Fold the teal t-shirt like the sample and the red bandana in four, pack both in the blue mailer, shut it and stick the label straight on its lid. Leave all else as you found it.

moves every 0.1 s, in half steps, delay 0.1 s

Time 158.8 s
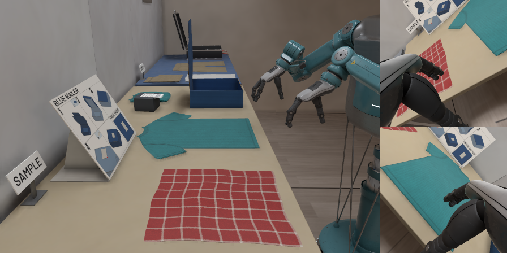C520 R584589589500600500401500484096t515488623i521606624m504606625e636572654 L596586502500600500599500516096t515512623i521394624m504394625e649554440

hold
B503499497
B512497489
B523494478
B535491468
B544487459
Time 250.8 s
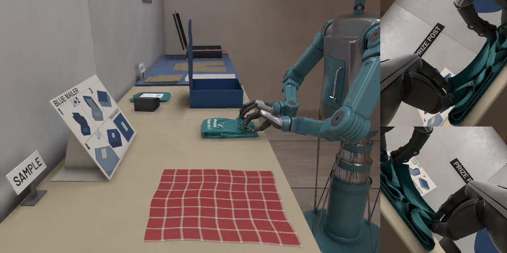C520 R561615602416553503447418476010t515534625i521558625m504558625e634586673 L559615565416553503551582473009t515465624i521442625m504441625e625586488

Rt500498500i500503500m500503500 Lt500502500i500497500m500498500
R501500499 Lt500502500i500498500
Ri500502500
hold
R500498500t500497500i500502500m500502500 Lt500503500i500497500m500497500
Rm500502500 L503500500
R501498501i500502500
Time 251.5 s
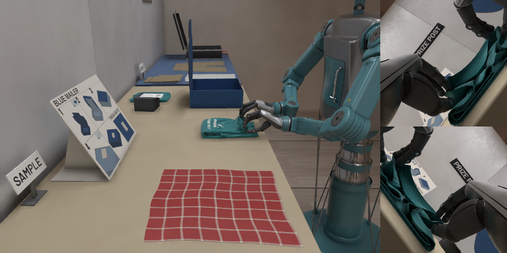C520 R561615602416553503447418476015t515532624i521562625m504562625e634586673 L559615565416553503551582473014t515468624i521439625m504438625e625586488

hold
Rt500498500i500503500m500502500 Lt500502500i500498500m500498500
R503500500 L503498500
R510498501498500496500t500498500m500502500 L510496498500500497500t500503500i500498500m500498500
R531492504498500490500t500498500i500502500m500502500 L529492494500500492500i500498500m500498500
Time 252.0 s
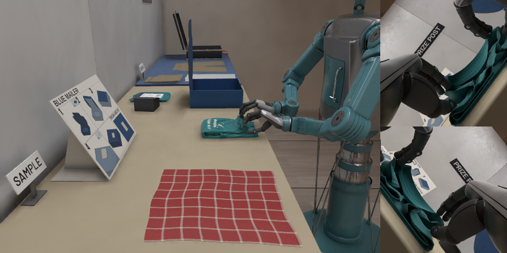C520 R561614602416554503447419476022t515528624i521566625m504565625e634586674 L560614565416554503551582472022t515471624i521435625m504435625e625586488

R546486506499500486500m500502500e512492522 L545488492499500486500e512492475
R537484507501500482500 L538482491499500480500
R519482503500500479500 L517480494499500477500
R503476503500502476500 L503478497499500475500
R497472500500500473500 L496474499500500473500
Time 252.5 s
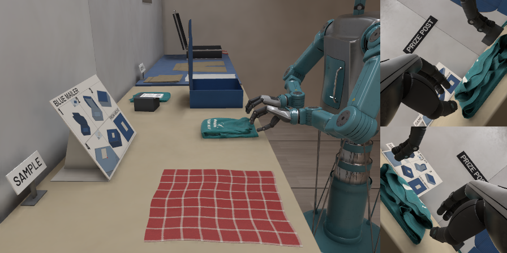C520 R570611603425566503435428477025t515527624i521567625m504567626e637584679 L568611563425567502563572472025t515473624i521433625m504433625e627584483

R492470500499500472500 L493468499500500473500
R490468499499500472500 L489468498499500472500
R487468499499500475500 L487468499499500475500
R487470499499500477500 L486470501499500477500e467476500
R489476501499500483500 L489476501499500483500
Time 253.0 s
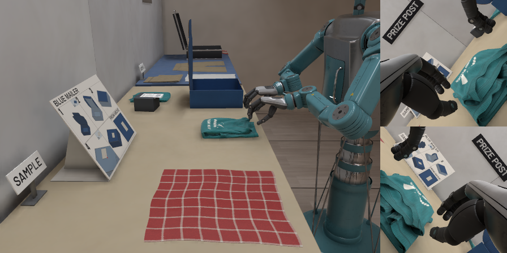C520 R568604603444583502419446477025t515527624i521567625m504567626e631579680 L566604563444583502579555471025t515473624i521433625m504433625e622579481

R492482500499500489500 L492484500499500489500
R494492500500500494500 L496492502500500494500
L497496500
R500500500
hold
hold
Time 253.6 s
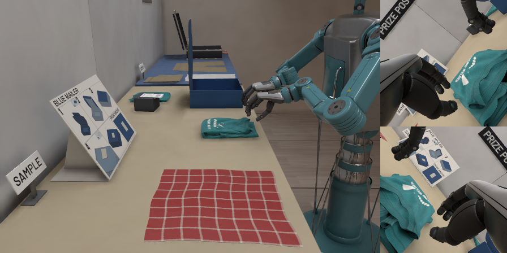C520 R566601603450586502416451477025t515527624i521567625m504567626e627577680 L565601563450586502582549471025t515473624i521433625m504433625e617576482

B502504501
B504510504
B507517507
B510524509
B513531511
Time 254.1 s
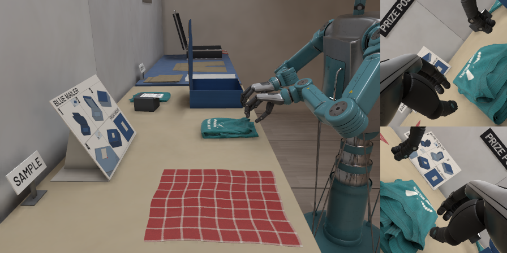C520 R564601597450586501416451476025t515527624i521567625m504567626e625577675 L563601556450586501583549472025t515473624i521433625m504433625e617576477

B515537514
B517542516
B519547518
B521552520
B523557521
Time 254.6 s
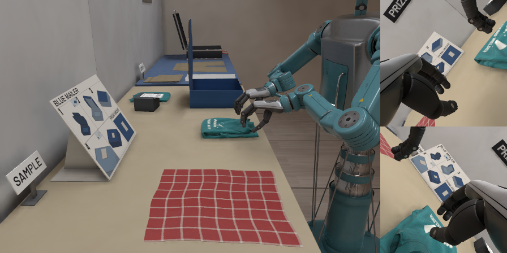C520 R553601568450586498418451471025t515527624i521567625m504567626e610577651 L555601527450586498584549477025t515473624i521433625m504433625e613576453

B524560522
B524563524
B525564525
B526565525
L500500500 B526566525
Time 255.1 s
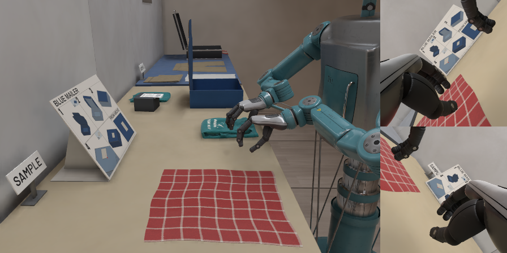C520 R541601522450586494420451464025t515527624i521567625m504567626e591577612 L546601482450586494586549485025t515473624i521433625m504433625e611576415

B526566525
B526565524
B525563523
B524560523
B522556522
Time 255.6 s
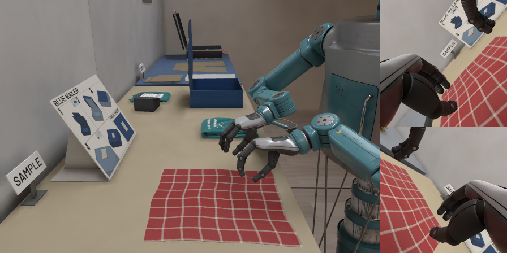C520 R532601474451586489424451457025t515527624i521567625m504567626e573577568 L541601435451586489587549493025t515473624i521433625m504433625e612576373

B521552520
B519548518
B517543516
B515537514
B513531512
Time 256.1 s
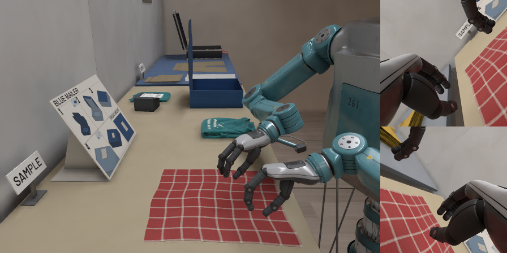C520 R529601437452586486427451451025t515527624i521567625m504567626e563577532 L540601399452586486587549499025t515473624i521433625m504433625e616576341

B510524509
B507517506
B505510504
hold
hold
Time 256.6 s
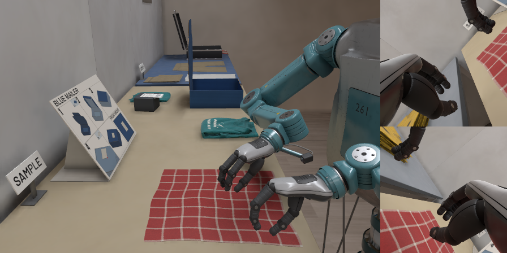C520 R528601423452586485429451449025t515527624i521567625m504567626e559577517 L541601385452586484587549501025t515473624i521433625m504433625e618576327

hold
hold
hold
hold
hold
R491500498501500499500 L503500503500504497500
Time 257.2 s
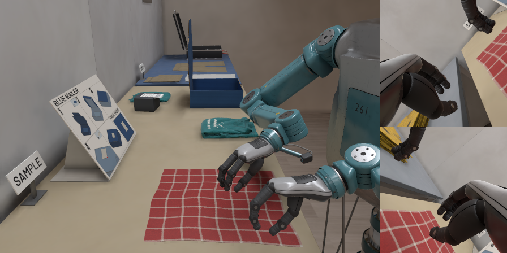C520 R528601424452586485429451450025t515527624i521567625m504567626e559577517 L540601386452586484587549501025t515473624i521433625m504433625e618576328

R484500494504500496500t500499500 L506500505500508494500t500501500i500499500m500499500
R474498490504498493500 L509502508500512492500
R463500488505498491500i500501500m500501500 L512504511501516490500
R457502485508498488500 L515504513501520487500
R451502483509496487500t501499500 L516504515499524486500t500501500
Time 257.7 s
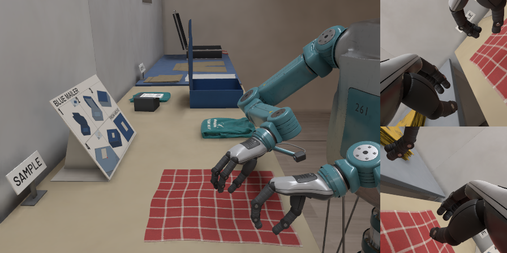C520 R523601422456589487427456447026t515526624i521567625m504567626e556575515 L542601388456589488590544494027t515474624i521432625m504432625e618574325

R450502481509496487500 L516506515498524485500
R451504483509496487500i500501500m500501500e471474476 L516508515499524483500i500499500m500499500
R453506484509498487500t500499500e472474474 L515510516501524484500
R453506484509498487500 L515510516501526484500t501501500
R453506484508496485500 L516512515499524483500
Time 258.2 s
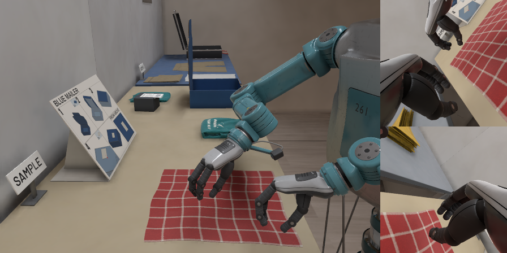C520 R510602418468594494424470442028t515525624i521569625m504569626e549569508 L547603392467594496591531473028t515475624i521431625m504431625e618569321

R453508484508496485500t500499500 L516510515499524483500
R454508485506496487500 L515512516501524484500t500501500
R457508485505496488500 L515512516499526486500e485474492
R458512486504496487500 L515514516498526487500
R457516488501496487500i500501500m500501500 L515516516498526487500i500499500m500499500
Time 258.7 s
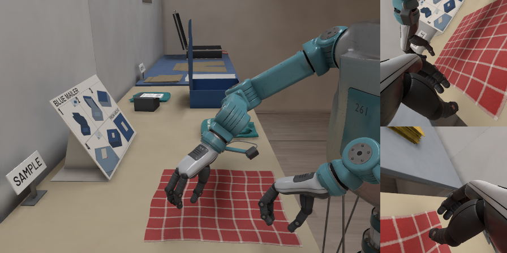C520 R499605414480598500423484438030t515524624i521569625m504569626e544564501 L552607397480598501586518453030t515476624i521431625m504431625e615563319

R457520488499496489500 L515518516497526486500
R457522488499494489500 L515520516497526486500
R460526488499494489500 L515520516498526487500
R460528488499496489500t500499500 L515522516498526487500t500501500
R464526489499496489500 L513522515497524489500
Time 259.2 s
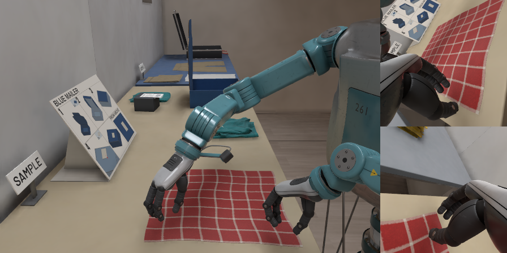C520 R488610411492600500425494434031t515524624i521570625m504570626e542561492 L556611401492600502574507433031t515476624i521430625m504430625e610559319

R470524492500496492500 L509518514498520490500
R478518494500496494500 L508514510498514493500
R486512495498498496500 L506510505498510496500
R491506498 L504506504500506497500
R497502500500500500500
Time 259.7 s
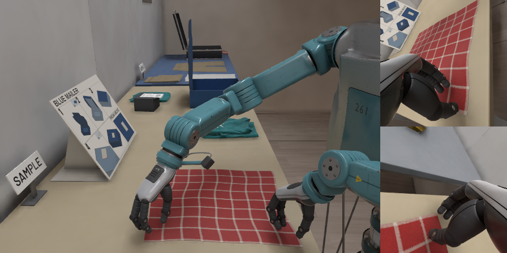C520 R481616408500600500427500432031t515524624i521570625m504570626e541560483 L559616404499600500562500422031t515477624i521430625m504430625e606557320

hold
hold
hold
R500504500
R500514500 L500510500
R501524501 L500522497
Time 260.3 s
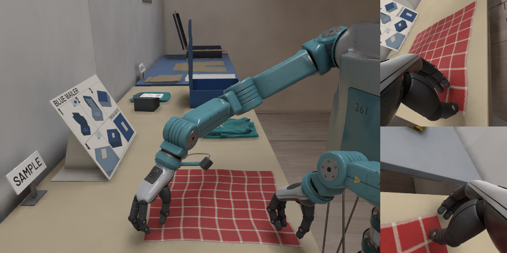C520 R481617408500600500427500432031t515524624i521570625m504570626e541560483 L559616404500600500561500421031t515477624i521430625m504430625e606557321

R501528501501500499500 L500528497
R500526500 L500526497
R500520500 L500520500
R501514501m500501500 L501514499i500499500
Ri500501500 L501512499
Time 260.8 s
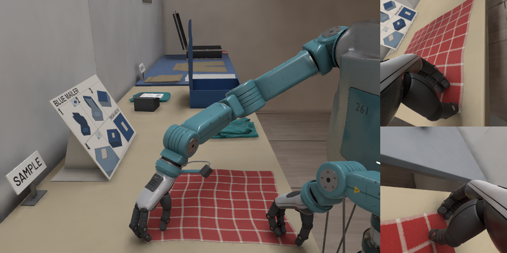C520 R481621408500600500427500432031t515524624i521570625m504569625e543561481 L559621404499600501561501421031t515477624i521431625m504430625e607559321

R500512503 L501510499m501499500
Rm500502500 L501508499i500498501
R500510503 L501506499
Ri500501501m500502501
Lt500499501i500497501
hold
Rt501500501 Li501497500m499500500
Li501497500
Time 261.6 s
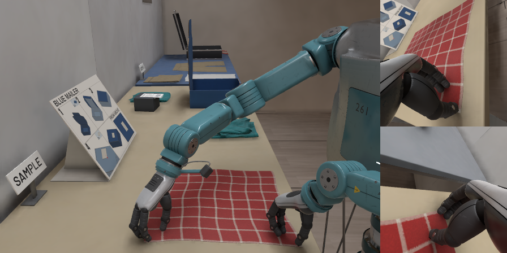C520 R481621408500600500427500432032t515523624i521570626m504570625e543562481 L559621404499600501561501421031t515476625i521430626m505430625e607559321

R502510504
R503510506t502500500m501500500 L499506501i500499500m500501500
R503508506 L497506503i500501500
R503508506t501502500i500498500m500497500 L497506503t501497499i500502500m500502500
R504508504t500505499i500496499m500498499 L497506503t501493499m501500500
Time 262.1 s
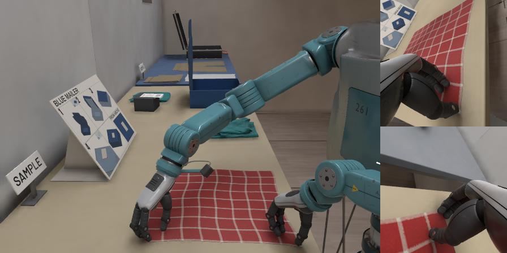C520 R481621409500600500427500432031t516525625i521571626m505571625e543562482 L559621404500600500561500421033t515478625i522429625m504430625e606559322

R506510505t500509498i500492498m500497499 L497506503t501488498i499505499m500502500
Rt501515496i500489497m500496498 L497506503t501484496i499508498m500504499
R503508506t501519494i500488496m500494498 Lt502478493i499513496m500507498
R503506506t502521493i499487496m500493498 L497504500t502481493i500513496m500507498
R503506506t501516494i499490497m500494499 L497504503t501485494i500511497m500506498
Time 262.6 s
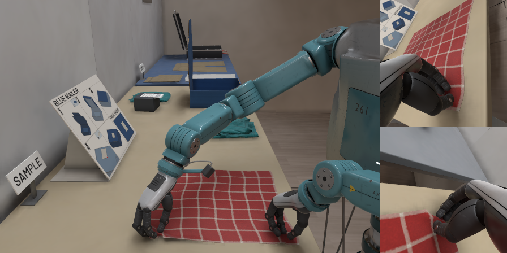C520 R482622410500600500427500432004t516542620i521558622m505564623e543562483 L558621405500600500561500421003t517457620i520441623m504436623e606560323

R503506506t501512495i499491497m500496499 Lt501492497m500505499
R503506506t501513495i500490497m500496500 L497504503t498515506i500493503m500497503
R503508506 L497504503t499514506m500495503
R503508506t502514494i500488496m500495499 L497504503t499506503i500497502m500498502
R504508504t501515494i499487496m500494499 L497506503t501492497i500505499m500502500
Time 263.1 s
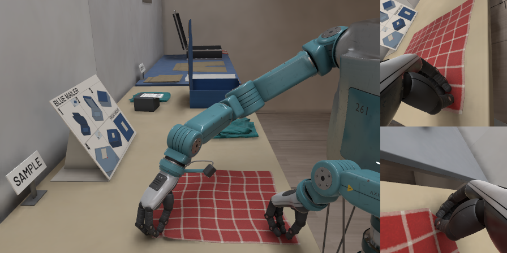C520 R483622410500600500427500432000t517544621i521558623m504560623e543563485 L558621406500600501561501421007t515462623i521440624m504438624e605560323

R504510504t501516493i499486495 Lt502483493i500511496m500506498
Rt502517492i499485495m500494498 Lt503479491i499513495m500507498
Rm500494498 L500506500t502485493
R500500500500500500500t502516493i500486495 L500500500t499511505i500495503m500497503
Rt502517493 L499500499t500511505i501497503m500498503
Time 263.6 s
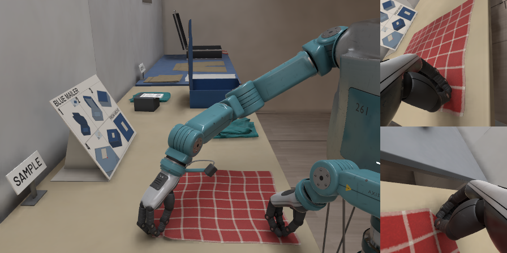C520 R483622410500600499427499432000t516543621i520557624m504558624e543563485 L557622407500600500561501421000t515453620i520445623m504445623e605560324

Ri500485494 Lt500510504i501498502
R500502500t502518492m500494498 Lt501494498i500501499m500502499
Lt502482493i499509496m500506497
Ri500485494 Lt503475489i499514494m500508496
Rt501514494i500487495m501495498 Lt500508502i500497502m500498502
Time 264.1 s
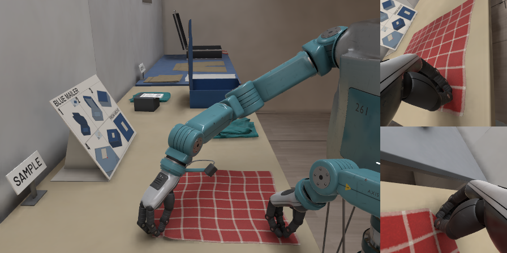C520 R483621410500600499427499432000t516543622i520557624m504558624e543563486 L557621406500600500561500421000t515454622i521445623m504446623e604560324

Rt501512495i500489496m501496498 Li501497502
Rt502519492i500484494m501494497 L500500500t500512503i501494502m500493502
Rt502521490i500483493m500493497 L500494500i501493502
Rt502522490i500482493 L500490500t500508501i500491502m500492501
Rt502522489i499482492m500492497 L499492501t500505500i500495500m500496500
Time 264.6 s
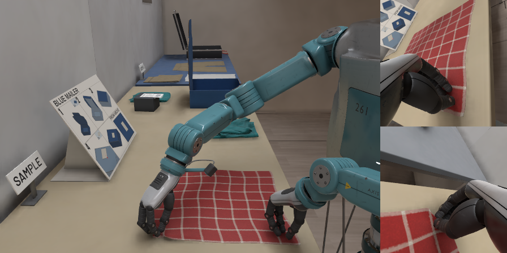C520 R483621410499600499427499432000t517543622i521557625m504558624e543563486 L557620407500600500561500421009t515465624i522440626m504441625e604560324

Lt500504500m500496500
R500504500t501523489 Lt500503500i500499499m500497500
Lm500498500
Ri496482492 L500500500
Rt501524489m501491496 Lt500503500i500497500m500497500
hold
L499500501m500498500
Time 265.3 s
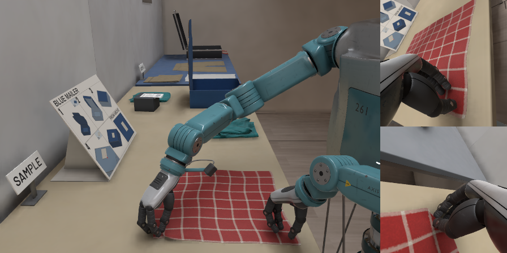C520 R483621410499600499427499432000t518542623i524556625m504558625e543563486 L557620407500600500561500421021t515471625i521435625m504435625e604560324

hold
Lt500503500i500497500m500497500
hold
hold
hold
Lt501504500i500497500m500497500
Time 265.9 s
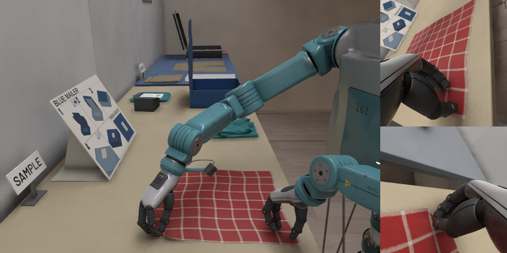C520 R483621410499600499427499432000t518543623i524556625m505558625e543563486 L557620407500600500561500421030t514475625i521430625m504430625e604560324

hold
Lm500498500
Lt500501500
L499502501t500503500i500497500m500498500
hold
Lm500498500
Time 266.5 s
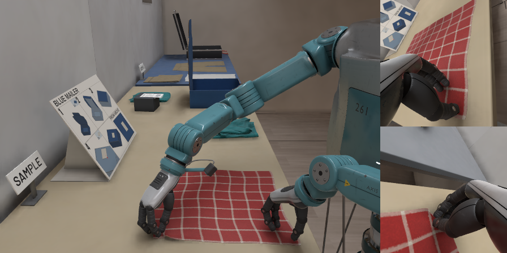C520 R483621410499600499427499432000t518543623i524556625m505558625e543563486 L557620407500600500561500421038t515480625i522426625m504427625e604560324

hold
L499500501t500503500i500498500m500497500
hold
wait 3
L497502500
L497506500
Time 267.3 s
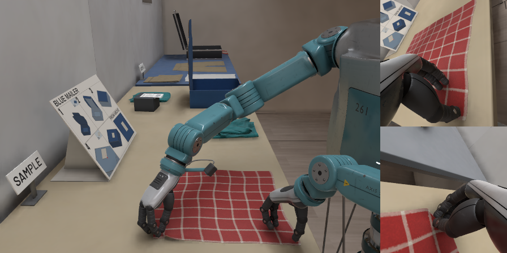C520 R483621410499600499427499432000t518543623i524556625m505558625e543563486 L557620407500600500561500421045t515484625i522423625m504423625e604560324

L500510500
L500514500
L499514501
L499514499
L500512497i499499500
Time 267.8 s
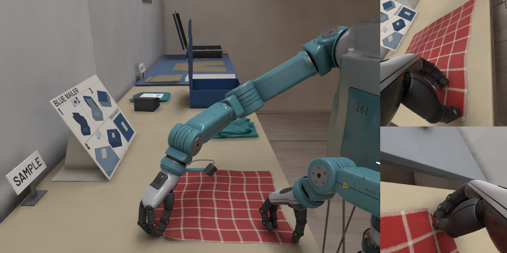C520 R483621410499600499427499432000t519543623i524557625m505558625e543563486 L556621408499600500561501421046t515485624i522424625m504423625e604561325

L500510497t500498500i499498500m500499500
L500508497
Lm500498500
Lt501497500
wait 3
L497506500i501499501m501500501
L497508503t500497500i500501500
L497508503t500491499i500505500m500503500
L499508501t501483497i500510498m500505499
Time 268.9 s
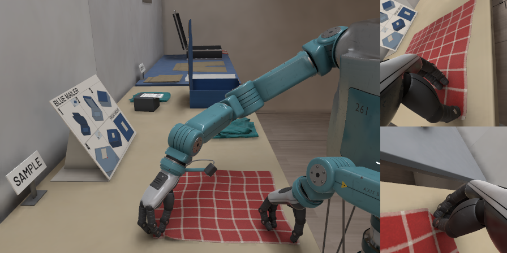C520 R483621410499600499427499432000t518543623i524556625m505558625e543563486 L556621408500600500561501421045t515483624i521424625m505423625e603561325

L499508501t502478495i500514497m500507498
L499506501t502479494i500515497m500509498
L497506503t501488497i500509498
L496506502t500496500i500505500m500505500
L496506502t499503502i500500501m500502501
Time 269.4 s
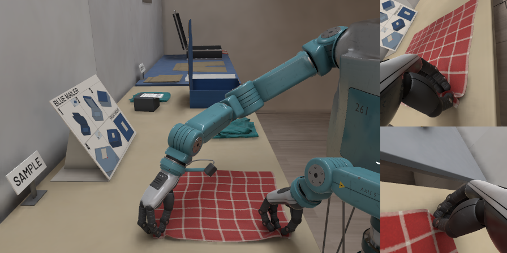C520 R483621410499600499427499432000t518543623i524556625m505558625e543563486 L555622409500600500561500421007t517458619i521440622m504433623e603561326

L497506503t499504502m500502501
Lt499505503i500497502m500501502
L497508503t499505502
Lt499505502i500496502
L497508500t500501501i500499501m500500501
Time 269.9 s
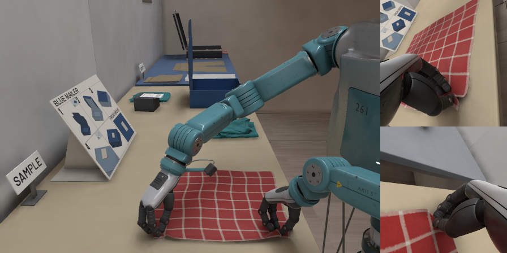C520 R483621410499600499427499432000t518543623i524556625m505558625e543563486 L555621410499600501561501421008t516462622i521442623m504437623e602561327

L496508502t500501501i500498501
Lt500497499i500501500m500501500
L496508502t500493498i500503499m500502500
L497508503t501487496i500507498m500504499
L497506503t501487495i500507498m500504499
